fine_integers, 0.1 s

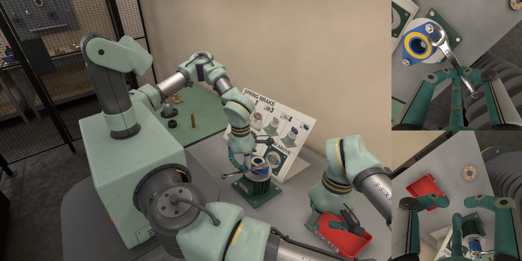R 391 -293 194, 0 0 -100, -53 85 0, 30, tips 0 -23 132, 20 12 133, -20 12 133. L 367 -11 190, 3 -8 -100, -28 -96 7, 1, tips 0 12 145, 4 -5 145, -6 -4 146. Base. Camera -18 -445 758, 36 74 -57, 86 -50 -10
39147,-29337,19444,8587,-30205,-72,2993,0,-2314,13248,1962,1177,13268,-1962,1177,13268,36679,-1150,19035,30350,-4317,639,126,0,1223,14522,396,-505,14514,-584,-427,14575,0,0,0

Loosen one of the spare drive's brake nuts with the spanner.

39139,-29422,19427,8589,-30206,-67,2983,0,-2313,13278,2005,1159,13204,-2006,1159,13204,36500,-1244,18020,30318,-4336,626,2390,0,-930,13189,-2170,1249,12066,2199,1260,12029,-18,1,0
